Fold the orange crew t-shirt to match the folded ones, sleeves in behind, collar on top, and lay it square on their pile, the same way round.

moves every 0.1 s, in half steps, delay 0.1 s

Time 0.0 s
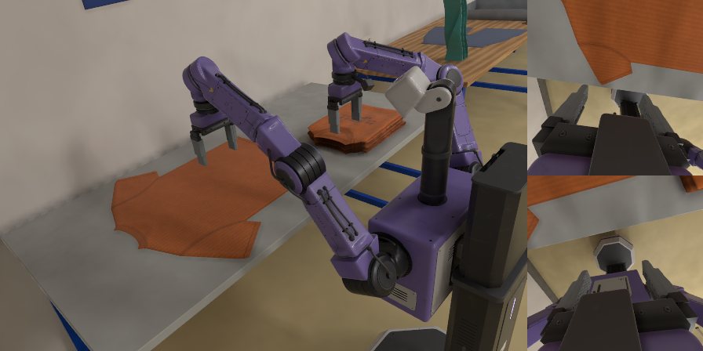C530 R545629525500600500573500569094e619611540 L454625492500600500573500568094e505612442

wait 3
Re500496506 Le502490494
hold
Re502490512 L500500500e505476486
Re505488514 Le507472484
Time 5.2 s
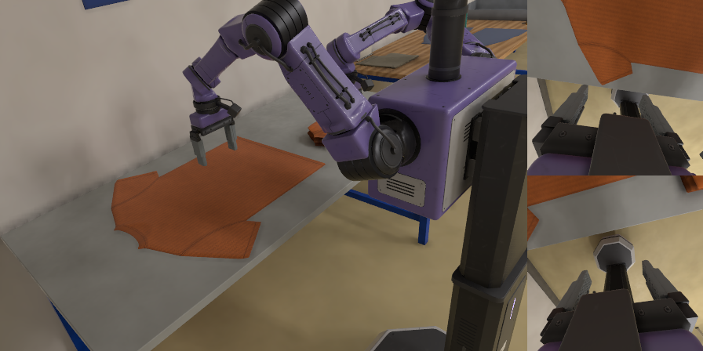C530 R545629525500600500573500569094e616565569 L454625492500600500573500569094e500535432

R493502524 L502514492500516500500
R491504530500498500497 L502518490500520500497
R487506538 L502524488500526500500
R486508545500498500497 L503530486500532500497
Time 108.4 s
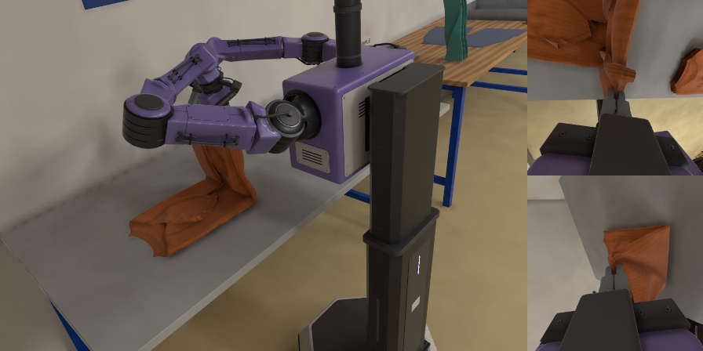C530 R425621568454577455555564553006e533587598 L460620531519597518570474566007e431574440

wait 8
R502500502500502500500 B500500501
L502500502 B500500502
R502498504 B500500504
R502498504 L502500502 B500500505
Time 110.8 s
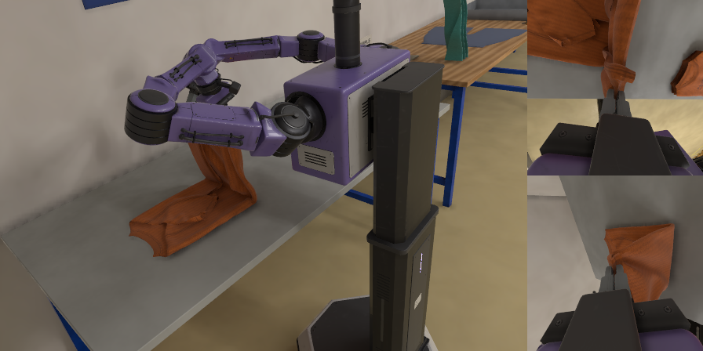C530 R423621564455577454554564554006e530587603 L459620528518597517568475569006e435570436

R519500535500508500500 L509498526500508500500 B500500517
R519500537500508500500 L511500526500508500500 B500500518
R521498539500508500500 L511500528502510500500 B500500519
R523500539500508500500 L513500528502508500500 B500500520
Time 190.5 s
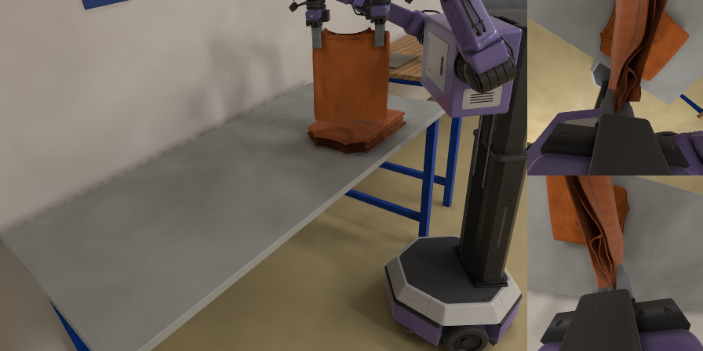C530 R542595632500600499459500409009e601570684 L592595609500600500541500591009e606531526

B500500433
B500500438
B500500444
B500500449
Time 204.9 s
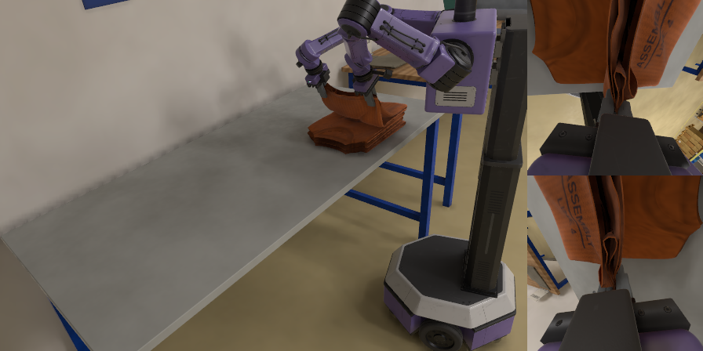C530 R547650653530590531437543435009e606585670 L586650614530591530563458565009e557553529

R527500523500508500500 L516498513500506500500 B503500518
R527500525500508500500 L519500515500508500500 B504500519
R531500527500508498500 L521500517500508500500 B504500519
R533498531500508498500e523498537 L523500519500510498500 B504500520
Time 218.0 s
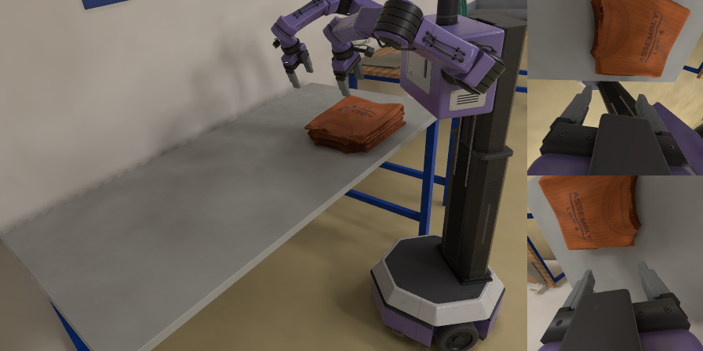C530 R525623630526593527435538434080e571563673 L564624592526593527565463566080e572555498

hold
hold
hold
hold
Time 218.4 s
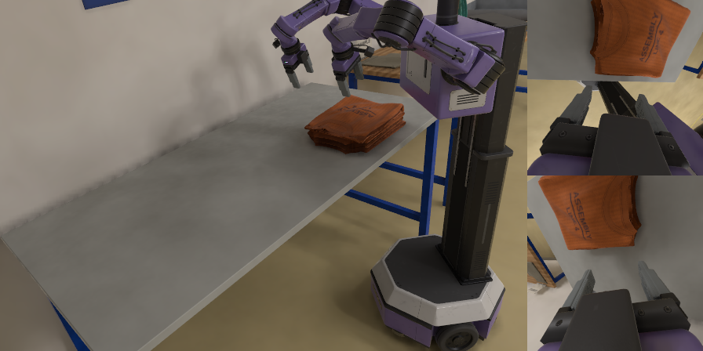C530 R525623630526593527435538434080e571563673 L564624592526593527565463566080e572555498

done
